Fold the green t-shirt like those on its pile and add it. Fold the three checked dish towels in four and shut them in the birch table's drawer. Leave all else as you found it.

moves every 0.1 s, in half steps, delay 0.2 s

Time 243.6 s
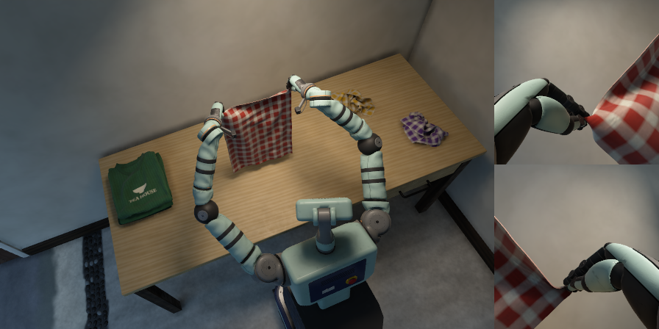C559 R523773499470581551459441569000t510539605i518539605m503542607e598799438 L454773471501583556498556417000t511462604i519458605m504463605e443799373

R493496521507502504500 L490498521508498500500
R494496511 L496496513508498500500
R499500501504500501500 L500498503
R503504494501500501500 L503504494
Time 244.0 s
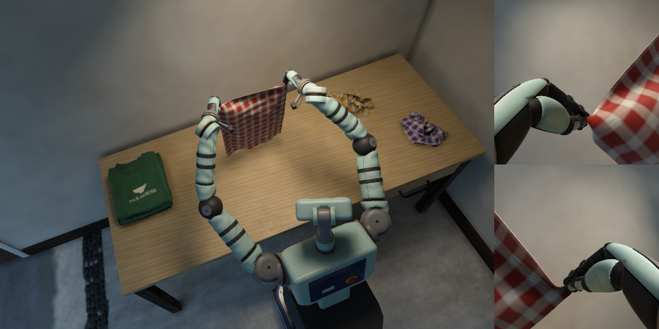C559 R520774505469578555461437568000t510539605i518539605m503542607e595800438 L451774478501580560499560420000t511462604i519458605m504463605e445799376

R507514487 L506514486499500501500
R510524479496500499500 L510524479496500501500
R510532473494500497500 L513532473494500500500
R513532470494500497500 L513534470494500500500
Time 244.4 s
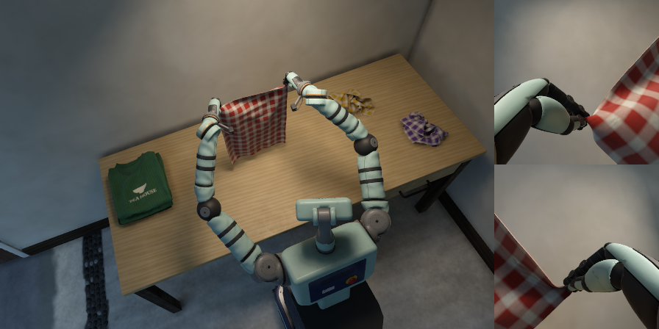C559 R521777503469578554462438568000t510539605i518539605m503542607e598802439 L452777476500580559499559420000t511462604i519458605m504463605e441802374

R512532467493500496500 L512532467492502500500e476512476
R514532466491502494500 L514532466489502500500
R515534462489502494500 L515532462489502500500
R517534460489502494500 L517534460489502500500
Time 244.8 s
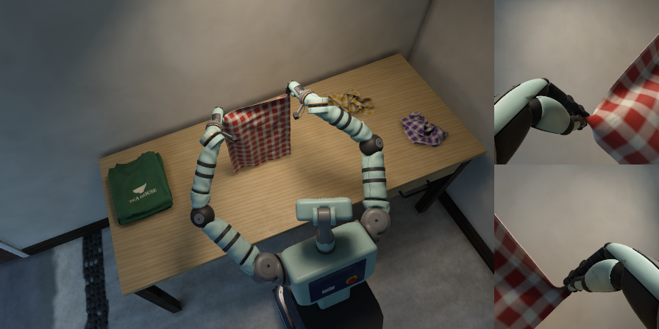C559 R524785497472581551460442571000t510539605i518539605m503542607e604805440 L454785469500584555499555416000t511462604i519458605m504463605e435804369

R518536459489500494500e525502500 L517536457487504499500
R517538455489500494500 L518538456487504499500
R518536453490502493500 L519538455489502500500
R518536453490502493500 L519536452487502502500
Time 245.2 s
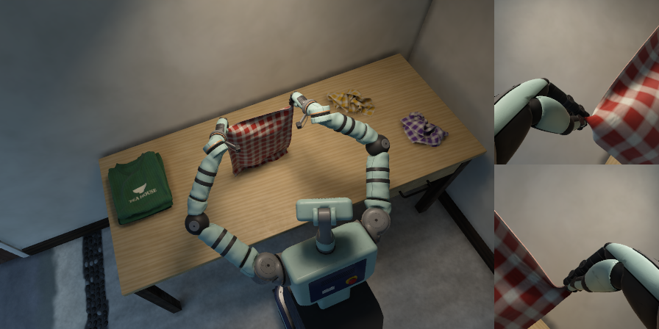C559 R527794487475586544459449576000t510539605i518540605m503542607e611806440 L458794460502588547497547412000t511462604i519458605m504463605e430806362

R518538453489502494500 L518536453486504500500
R518538453487500493500 L519538455487504499500
R518536456487500493500 L518538456489502500500
R518536456489502494500 L517536457487502502500
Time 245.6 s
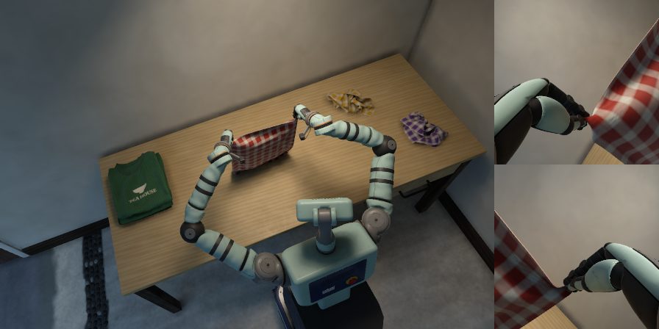C559 R531803477480590538458457580000t510539605i518540605m503542607e617807439 L462803450502592540495540408000t511462604i519458605m504463605e426808355

R517536457490502496500 L518534459489502500500
R517536460489500494500 L518534459489502500500
R517534460489500494500 L517536460489504500500
R515534462490502496500 L515536462489502500500
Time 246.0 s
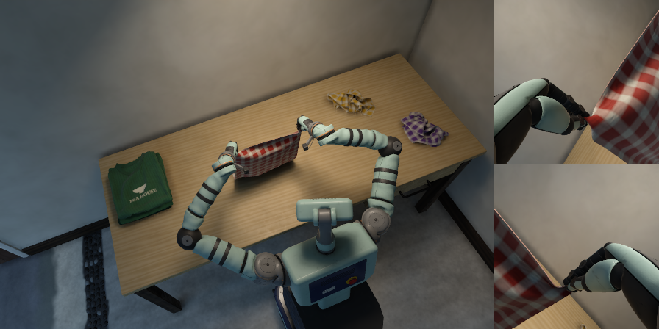C559 R535812468484594531457465583000t510539605i518540605m503542607e622807437 L466812441502595532494532405000t511462603i519458605m504463605e424809350

R515536462491502494500 L517534460490502501500
R517536460490500493500 L517534460490502501500
R515534462489500494500 L515534462489502500500
R515534462490500496500 L515536462489502500500
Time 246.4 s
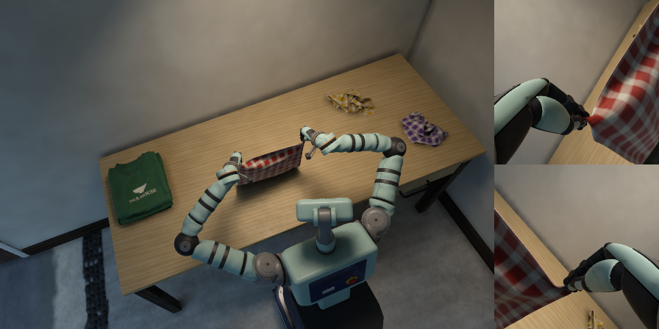C559 R538821460488596525456472586000t510539605i518540605m503542607e626807436 L469821432502597525492525404000t511462603i519458605m504463605e422809344

R515536462490500496500 L515536462490502501500
R515536462489500494500 L517534463490502501500
R514534463489500494500 L517534463489502500500
R514534463489502494500 L515534465489504500500
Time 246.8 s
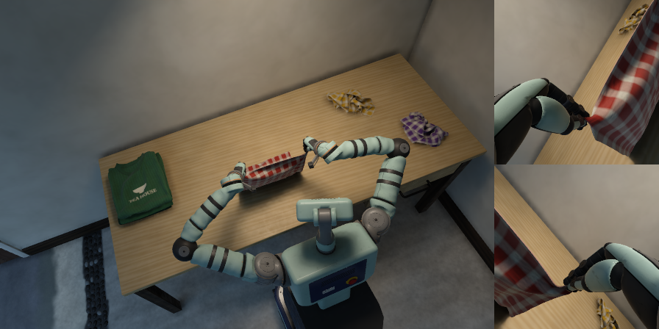C559 R541830452491598518456480587000t511539605i518540605m503542607e628807435 L472829424501598518491518402000t511462603i519458605m504463605e421810340

R515534465491502494500 L515534465490502501500
R514532466491500494500 L514532466490502501500
R510518479 L508518477
L503504491497500500500
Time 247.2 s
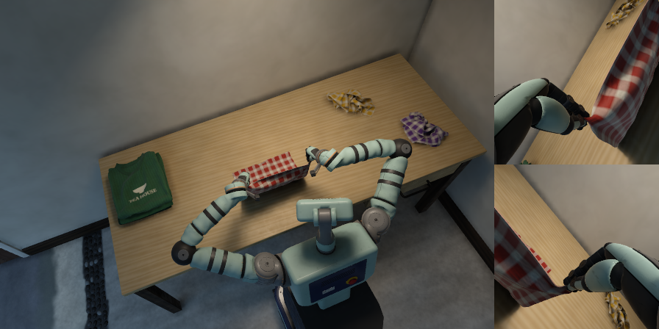C559 R544838444495599511456488589000t511539605i518540605m503542607e630807434 L475838416501599510489510401000t511462603i519458606m504463605e420811337

R501498499
hold
hold
R501496496
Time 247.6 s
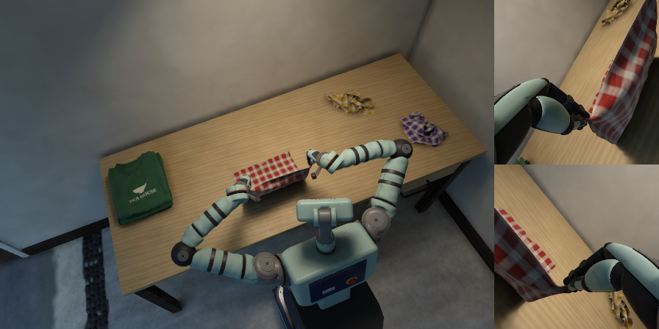C559 R545839443495599510456489589000t511539605i518540605m503542607e630807434 L475839416501600509489509401000t511462603i519458605m504463605e420811337

L501496499
hold
hold
hold
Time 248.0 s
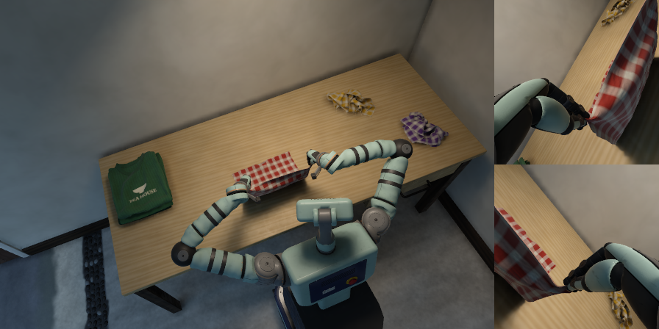C559 R545839443495599510456489589000t511539605i518540605m503542607e630807434 L475839416501600509489509401000t511462603i519458605m504463605e420811337

hold
L501496499
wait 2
R503508491499500499500 L504508490499502501500
R506522480 L506522480497504500500
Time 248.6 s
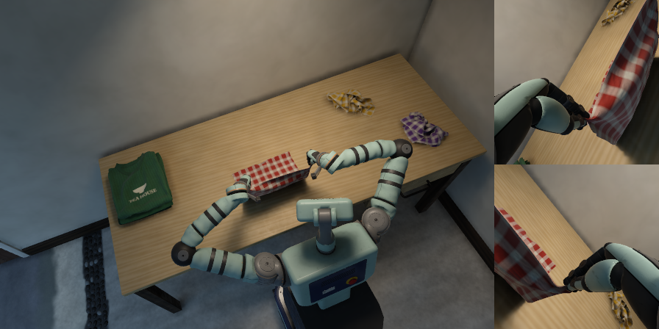C559 R545839443495599510455489589000t511539605i518540605m503542607e630807434 L475838416501600509489509401000t511462603i519458605m504463605e420811337

R504528482497500500500 L504530482497506500500
R500530492496500499500 L500530492497506500500
R493528510 L493528510497506500500
R487528527 L487526527497506500500
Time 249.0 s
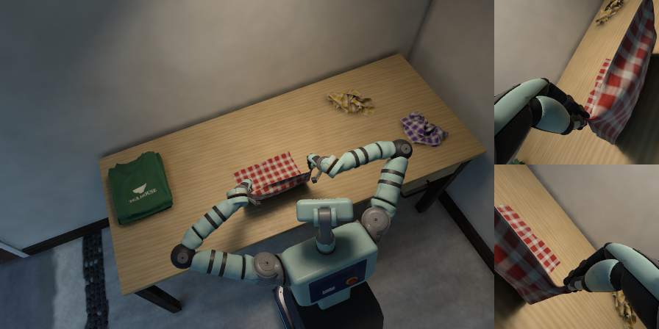C559 R545845440496600508455491589000t511539605i518540605m503542607e630809435 L476845413501600507485507401000t511462603i519458605m504463605e419813335

R483528537499500499500 L483528537499506501500
R483528540 L482528541499506501500
R482528538 L482528538499506501500
R483530537500500500500 L483530537500506500500
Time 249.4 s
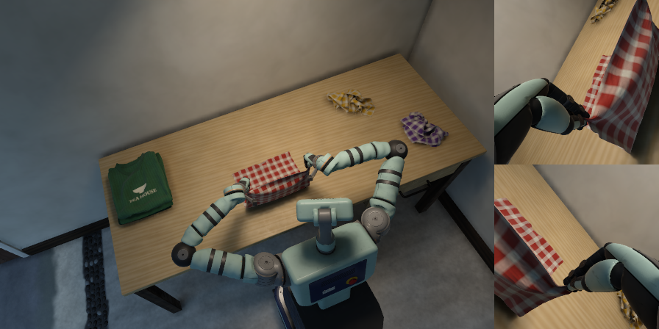C559 R542852448497600506455493589000t511539605i518540605m503542607e627815438 L472852421501600505481505402000t511462603i519458605m504463605e419817339

R483532537 L483530537500506500500
R483532540499500501500 L485532538500506500500
R483532540 L483534540500506503500
R483534540500500500500 L483534540500506503500e504522530
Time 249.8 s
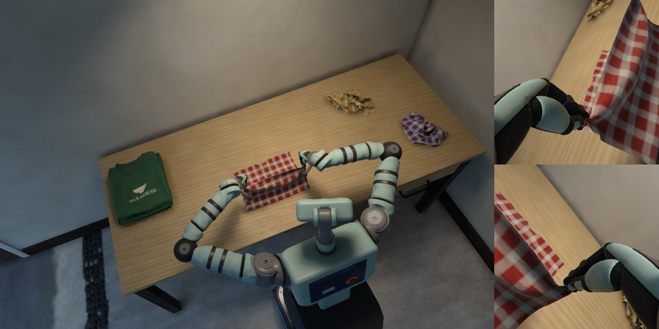C559 R538859457497600505455494589000t511539605i518540605m503542607e624822440 L468859429502600504476504403000t511462603i519458605m504463605e419823345

R485534538 L485534538500506500500
R485532538 L485532538500506500500
R486530537500500500500 L486530537500506500500
R488532533 L486530534500504500500
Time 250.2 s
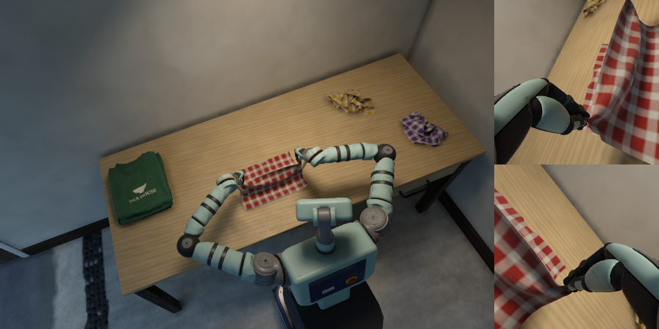C559 R534867466498600505455495589000t511539605i518540605m503542607e621829442 L464867439501600503471503404000t511462603i519458605m504463605e420828351

R488530533500500500500 L488528533501504501500
R488528533500500500500 L489530531500506503500
R489530531 L489530531499506501500
R489528528500500500500 L489528531499504501500
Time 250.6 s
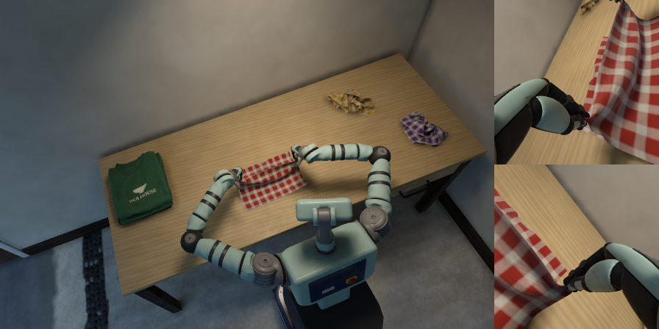C559 R531875474498600504455496589000t511539605i518540605m503542607e617834443 L461875446501600502467502406000t511462603i519458605m504463605e422833357

R493518518 L492518520500504500500
R499506507500500500500
L501496499501500501500
R501494496
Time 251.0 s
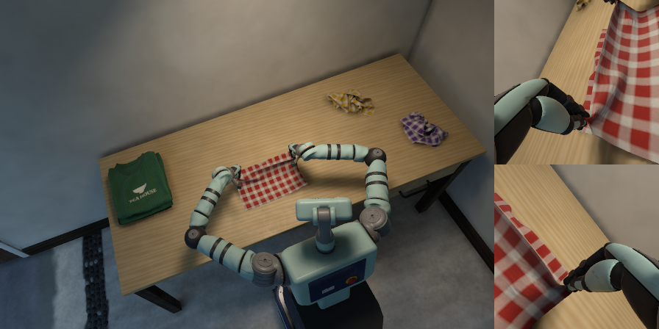C559 R529880479499600503455497589000t511539604i518540605m503542607e614837444 L459879451501600501465502406000t511462603i519458605m504463605e424837360

L503496497
hold
hold
R500496500
R500496500
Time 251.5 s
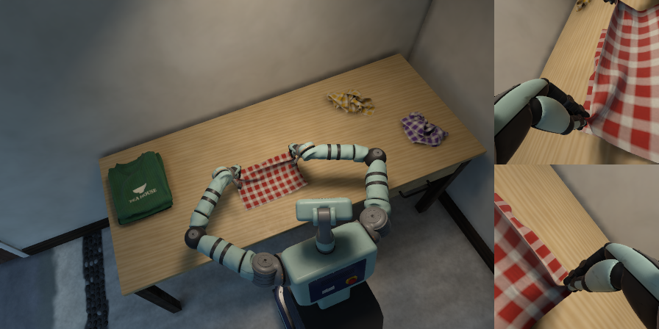C559 R529879478498600503455496589000t510539604i518540605m503542607e614837444 L459879451500600502465502406000t511462603i519458605m504463605e424837360

hold
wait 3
R497508509 L497508509500502500500
R496518518 L494518520
R495522523 L495522523500504500500
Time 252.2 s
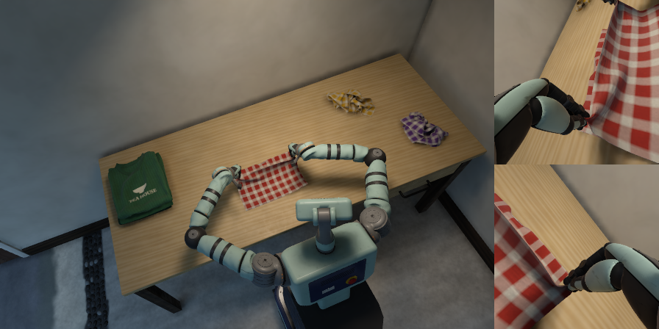C559 R528880479498600503455496589000t510539604i518540605m503542607e614838444 L459880452501600502465502407000t511462603i519458606m504463605e424837361

R495520523 L494520520
R494520520 L494518520501504501500
R494520517 L496518518
R494520517 L494520517500502500500
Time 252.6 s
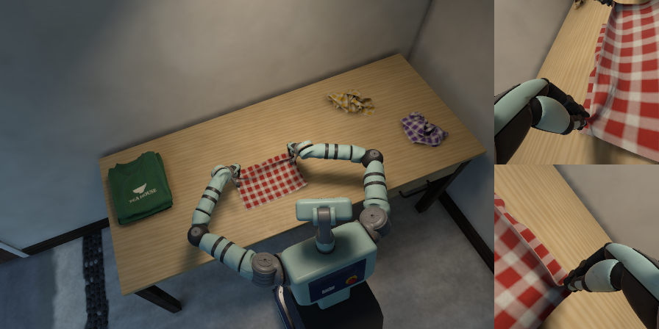C559 R527885484499600503455497589000t510539604i518540605m503542607e611841444 L458885457501600501463502407000t511462603i519458606m504463605e427841365

R496518516 L494520517500502500500
R496518516 L496518516
R496518516 L496516513
L499508507501502501500
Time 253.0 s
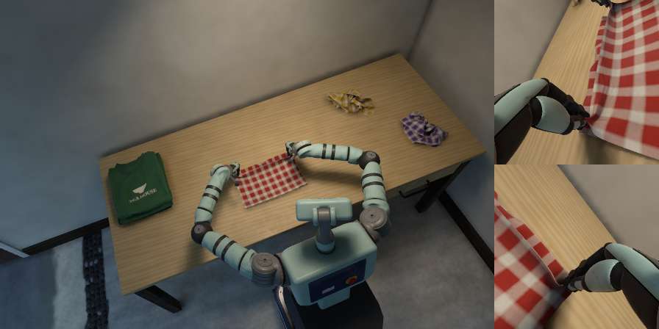C559 R525890488499600503455497589000t510539604i518540605m503542607e608844444 L456890461501600501461502408000t511462603i519458606m504463605e429844368

hold
R501496499
hold
hold
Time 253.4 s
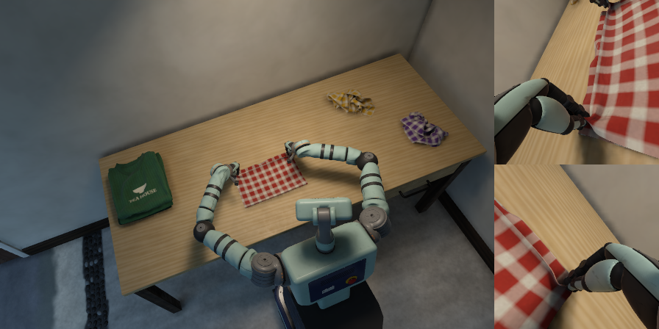C559 R525892490498600503455497589000t510539604i518540605m503542607e608845444 L456892463500600502460502408000t511462603i519458606m504463605e430845369

R499500504 L499500504
R499502510 L496502510
R499502513 L494502514
R499500513 L496500513500500500500
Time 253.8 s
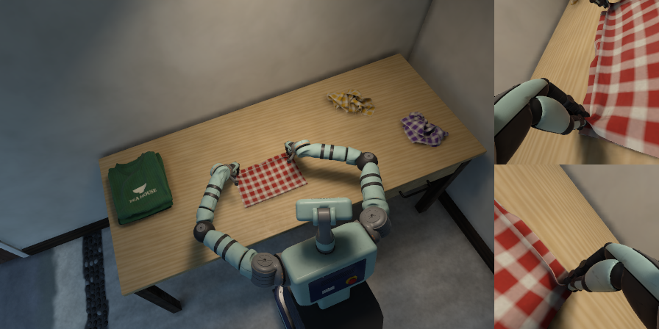C559 R525893491499600503455496589000t510539604i518540605m503542607e607846444 L455892463500600502460502408000t511462603i519458606m504463605e431846370

R499498507
L501498499
hold
hold
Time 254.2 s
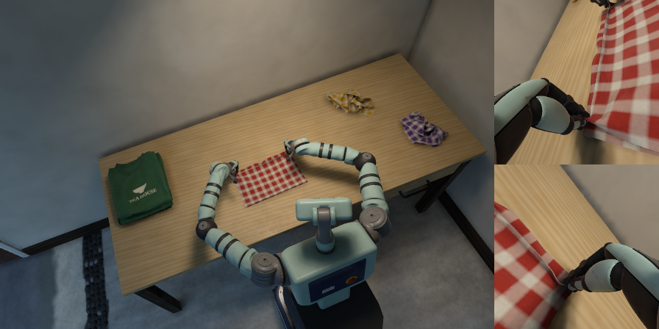C559 R524893494498600503455496589000t510539604i518540605m503542607e605846444 L454893466501600502460502408000t511462603i519458606m504463605e432847372

L501496499
R501498499i496480489m502486492 Lt505474485i496522488
R501498501t505520490i498489494m501493495 L500496500t504484492i498513494m500501498
R500496503t503498498i499504499m500508499 L500496503t502503499i499496499m499486502
R499494504t502483501i500514500m501514499 L500496506t502518502i500485501m499481501
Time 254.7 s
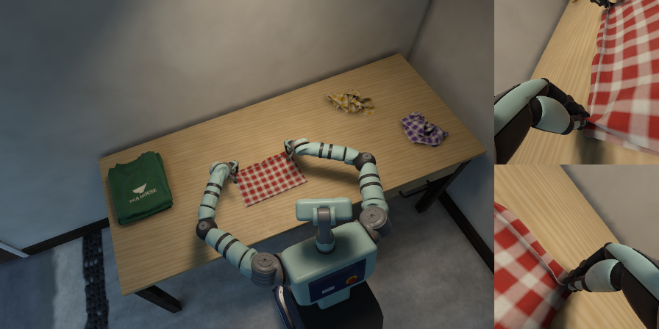C559 R524893494499600503455496589000t510539604i518541605m502543607e605846444 L454893466501600502460502408000t511461603i518457606m504462605e432847372

R497494506t503478500i501517500m501513499 L500494506t501522502i502485499m499480501
R496494507t504478500i500518500m501512499 L499492507t501520501i501486499m501486500
R496492504t501490499i500509500m501506499 L500492508t500508500i500494499m501494500
R497490506t500497500i500502500 L500490506t500501500i500499500
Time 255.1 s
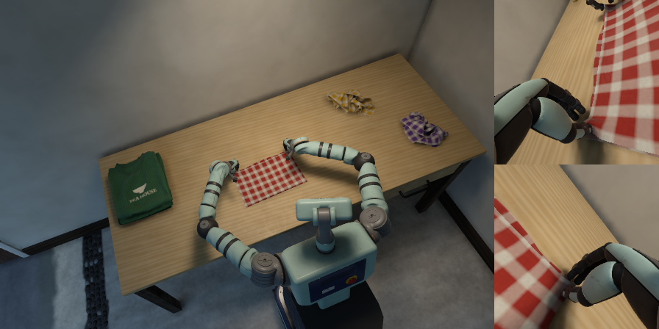C559 R523893496498600503455496589024t513521604i518557605m503557605e604846444 L454893468501600502460502408026t512480605i518441605m503442605e434847374

R497486509t499501500 L497486506
R497476511 L496474507
R497462514 L493462507
R500446514 L487446507500494500500
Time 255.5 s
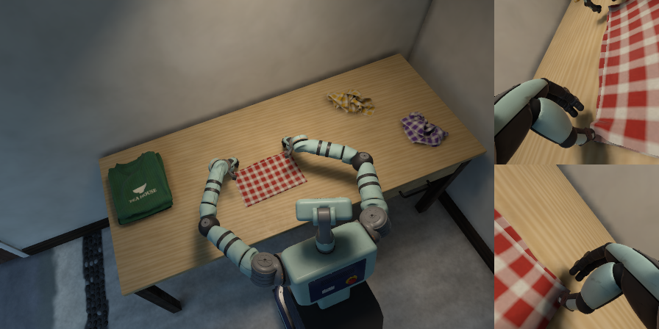C559 R522889498499600503455497589029t513518604i518560605m504560605e602845444 L453889470501600502460502408028t512481605i518440605m503440605e435845376

R503432511 L486432506500488500500
R511422506 L490424496500480500500
R516424498e506460503 L494424489500476500500e493452493
R513452496 L497450489500484500500
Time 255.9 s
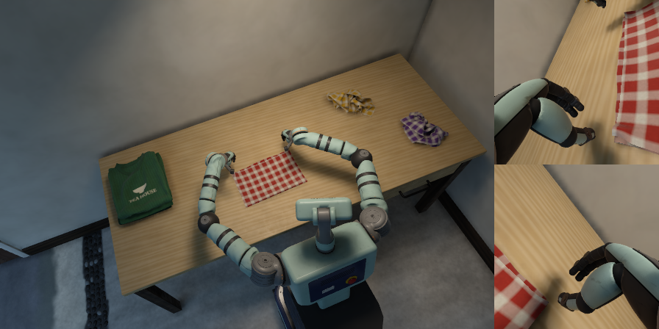C559 R523875501498600503455496589029t513518604i518560605m504560605e601838445 L450875471501600502471502404028t512481605i518440605m503440605e434838376

hold
R501498499 L501498499
hold
hold
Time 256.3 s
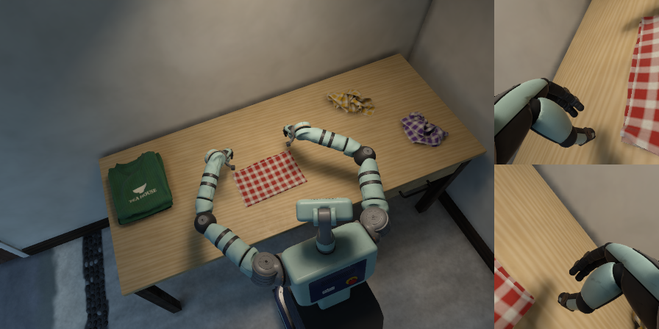C559 R524871501498600503455496589029t513518604i518560605m504560605e603835445 L450871470501600501475502403028t512481605i518440605m503440605e433834375

R501494496
hold
R501494496 L503496497
L503496497
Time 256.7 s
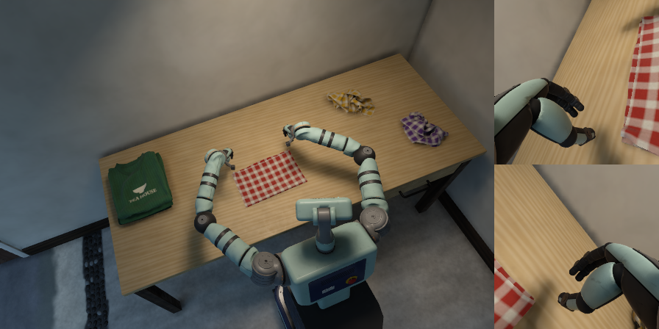C559 R524871501498600503455496589029t513518604i518560605m504560605e603834445 L450871470501600501475502403028t512481605i518440605m503440605e433834375

hold
hold
R510468482500488500500t500497500i500504500m499503500 L518468484t500504500i500496500m500496500
R515440467499476499500 L535440470
R520434460499472499500 L542434466
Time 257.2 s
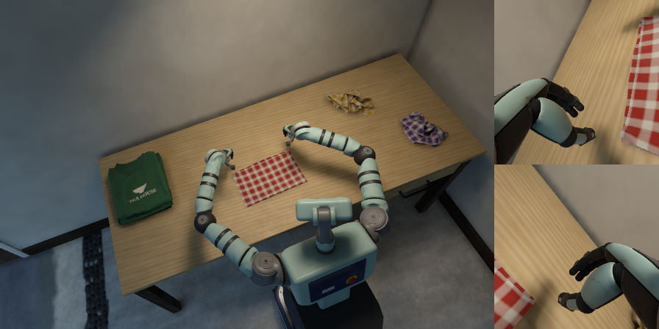C559 R525869499499600503452497588030t513518604i518560605m504561605e605833445 L451869469501600501475502403030t512482605i518440605m503439605e432832374

R520444460497472500500 L542444469
R518454465496472499500 L538456473
R518462465497470497500 L537464477497500500500
R517470463499470499500 L538470479
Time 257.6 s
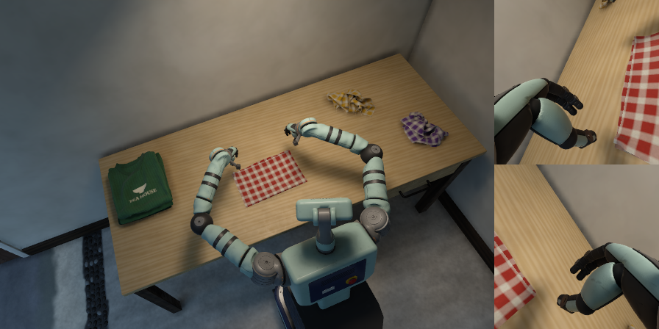C559 R529857491499600501435498576035t512516604i518563605m503563605e611829444 L460857463500600502475502403036t512485605i518436605m503436605e430826370

R518476465499474499500 L538476479
R511484477499484499500 L524484484
hold
hold
